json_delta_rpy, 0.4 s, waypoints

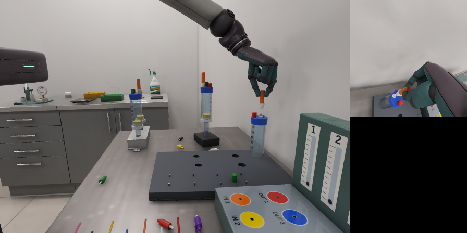R 730 296 213, 4 -2 -100, 91 -42 5, 0, tips 15 37 124, 16 58 125, 7 45 63, -10 43 56, -22 42 50. Base. Camera 594 -337 290, -19 95 -23, 98 19 -3

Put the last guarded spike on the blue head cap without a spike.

{"arm": {"position": {"x": -1.4, "y": 1.8, "z": -14.5}, "rotation": {"roll": 0.6, "pitch": -0.5, "yaw": 0.0}, "thumb": {"thumb_x": 2.1, "thumb_y": 14.6, "thumb_z": -4.9}, "index": {"index_x": 2.3, "index_y": -14.2, "index_z": -5.1}, "middle": {"middle_x": 0.0, "middle_y": 0.0, "middle_z": -0.2}, "ring": {"ring_x": -0.1, "ring_y": 0.2, "ring_z": -0.1}, "little": {"little_x": 0.7, "little_y": -0.8, "little_z": 0.7}}}
